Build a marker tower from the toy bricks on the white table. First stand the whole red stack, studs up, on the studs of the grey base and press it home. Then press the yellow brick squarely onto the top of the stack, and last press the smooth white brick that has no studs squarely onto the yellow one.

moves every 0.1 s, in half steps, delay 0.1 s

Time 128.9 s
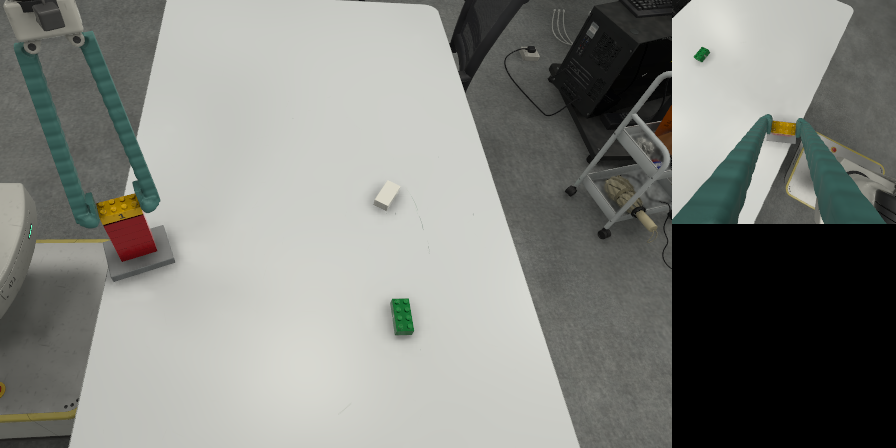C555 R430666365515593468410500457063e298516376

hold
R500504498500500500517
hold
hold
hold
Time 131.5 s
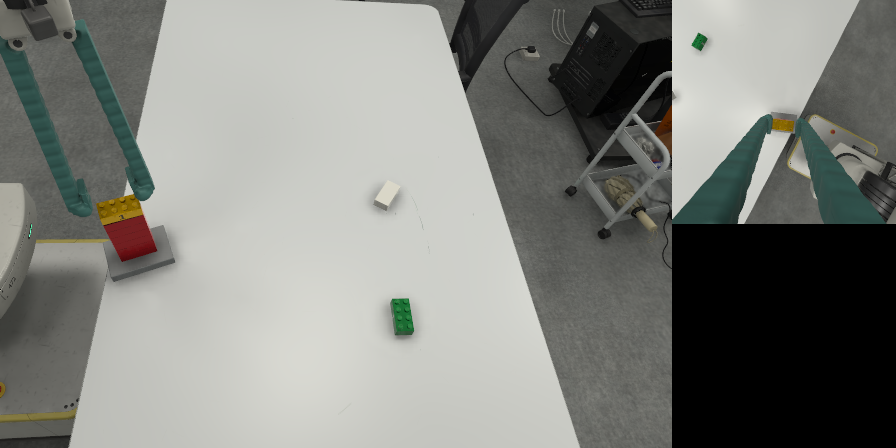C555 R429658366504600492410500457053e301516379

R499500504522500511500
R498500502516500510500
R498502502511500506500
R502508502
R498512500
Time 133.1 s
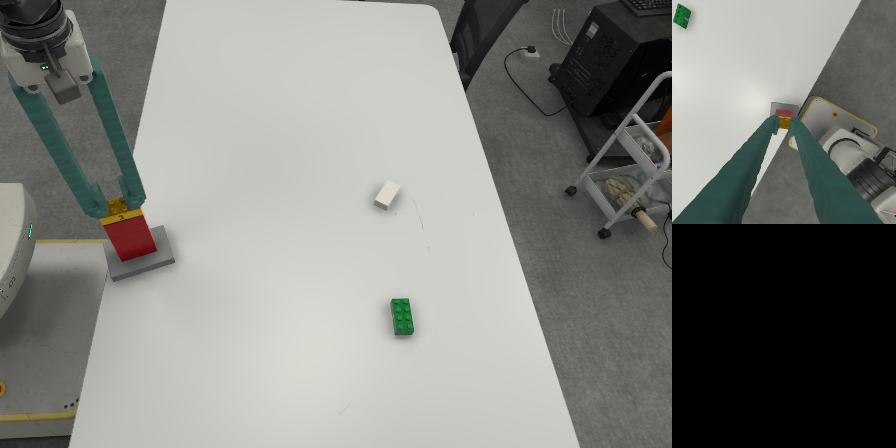C555 R429662366496600508410500457026e313516378

R500532498
hold
hold
R500534498503500495500
R500534498505500493500
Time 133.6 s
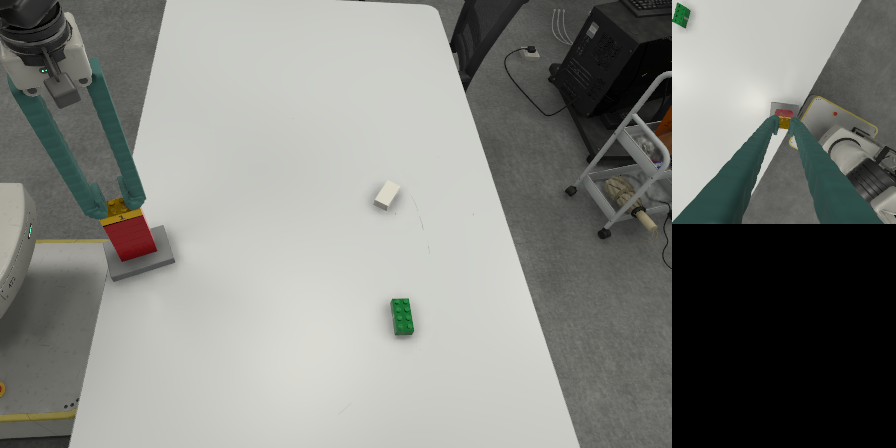C555 R429662366496600508410500457026e313516378

hold
hold
hold
hold
hold
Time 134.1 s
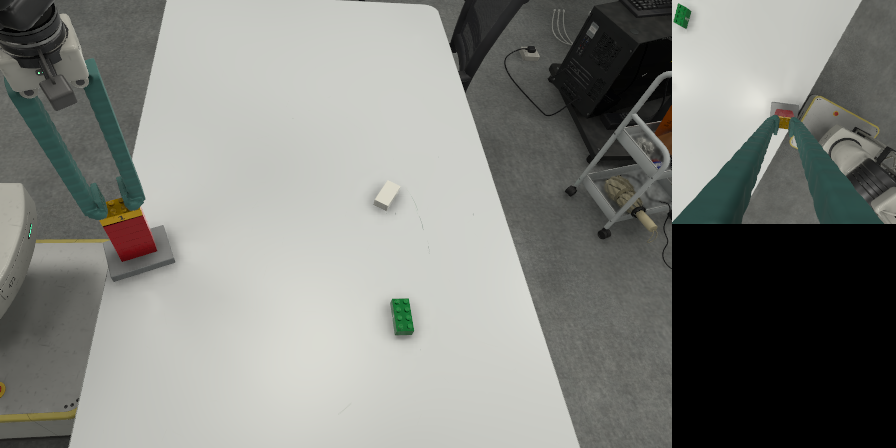C555 R429662366497600509410501457026e312516378

hold
hold
hold
hold
hold
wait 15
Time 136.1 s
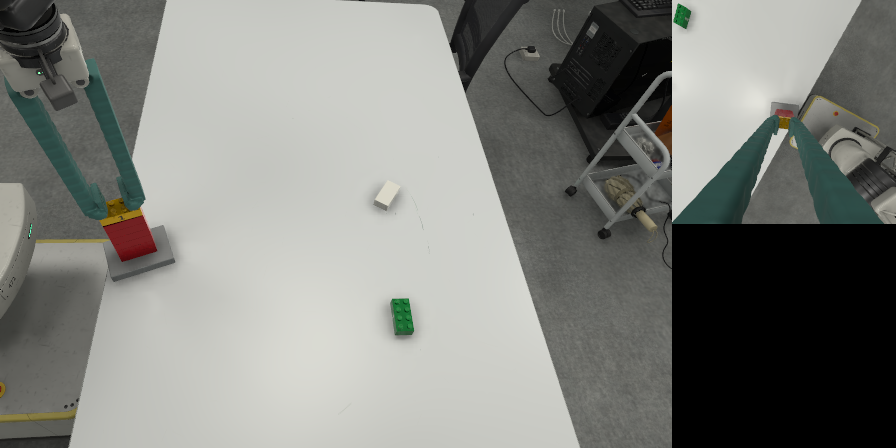C555 R429662366497600509410501457026e312516378

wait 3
R502534500502500500500
R502534502502500502500
R504534501501500504500
R504534501501500504500
R504534501501500506500
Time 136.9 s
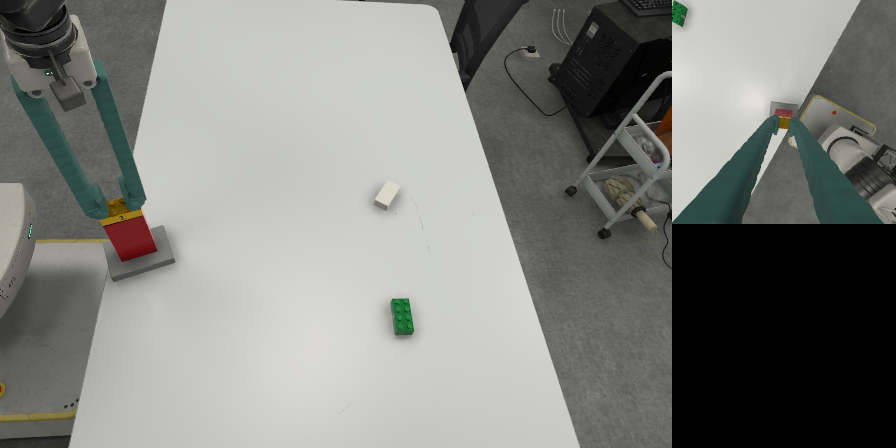C555 R429662366493599508410497457026e317516377

R504536501501500506500
hold
hold
hold
hold
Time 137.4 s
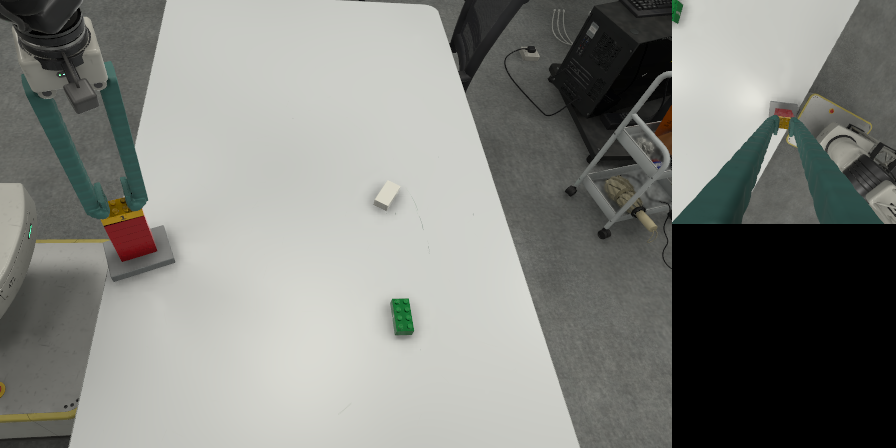C555 R430662366491599509410496457026e319516377

hold
hold
hold
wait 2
R500536502496500501500
R501534504492500499500
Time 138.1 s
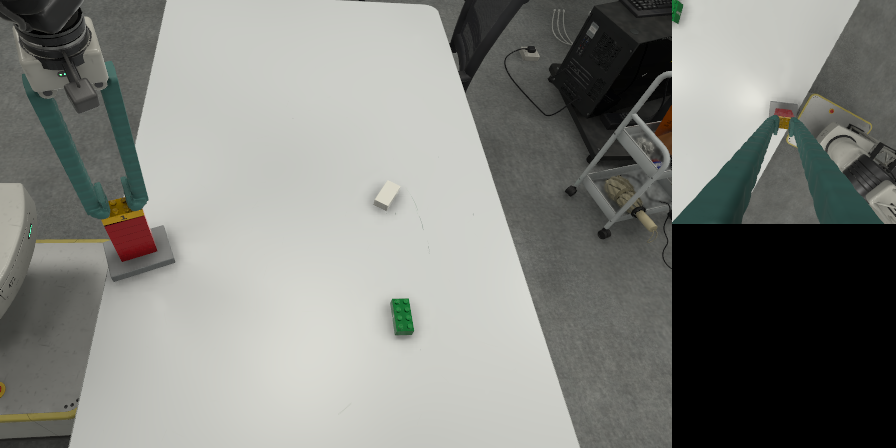C555 R430662366491599508410495457026e319516377

R499534504490498500500
R499534504490498500500
R499534506490500500500
R499534506490500500500
R499534506490500500500
